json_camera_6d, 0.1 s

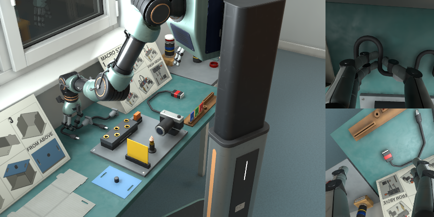R 129 -240 1835, 0 84 55, -86 28 -43, 126, tips 0 -75 146, 12 74 147, -12 74 147. L -392 79 1664, -8 81 59, 54 -46 71, 4, tips 0 12 144, 12 -9 145, -12 -7 146. Base. Camera 1744, 0 -84 -55
{"right": {"position": [0.129, -0.240, 1.835], "rotation": [0.517, 0.467, -0.717, -0.856, 0.285, -0.432], "gripper": 0.126, "thumb": [0.000, -0.075, 0.146], "index": [0.012, 0.074, 0.147], "middle": [-0.012, 0.074, 0.147]}, "left": {"position": [-0.392, 0.079, 1.664], "rotation": [-0.840, -0.368, 0.398, 0.537, -0.462, 0.706], "gripper": 0.004, "thumb": [0.000, 0.012, 0.144], "index": [0.012, -0.009, 0.145], "middle": [-0.012, -0.007, 0.146]}, "base": [0.000, 0.000, 0.000]}

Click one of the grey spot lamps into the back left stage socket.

{"right": {"position": [0.123, -0.232, 1.837], "rotation": [0.457, 0.473, -0.753, -0.889, 0.212, -0.406], "gripper": 0.126, "thumb": [0.000, -0.071, 0.146], "index": [0.012, 0.070, 0.147], "middle": [-0.012, 0.070, 0.147]}, "left": {"position": [-0.379, 0.072, 1.669], "rotation": [-0.808, -0.400, 0.432, 0.587, -0.481, 0.651], "gripper": 0.000, "thumb": [0.000, -0.011, 0.131], "index": [0.012, 0.008, 0.137], "middle": [-0.012, 0.010, 0.137]}, "base": [0.000, 0.000, 0.000]}
